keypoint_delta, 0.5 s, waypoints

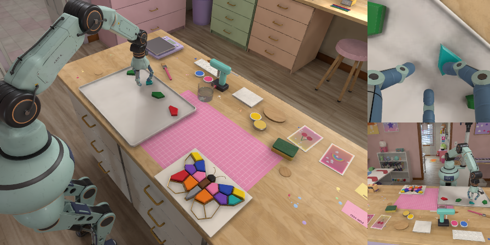R -204 858 1162, 0 100 0, 72 0 -70, 48, tips 0 -32 147, 28 16 146, -28 16 147. Base. Camera 891, 2 71 70, 100 -2 0

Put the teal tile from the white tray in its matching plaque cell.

R510489503490499496508499503i500500501m501499500 B500500500
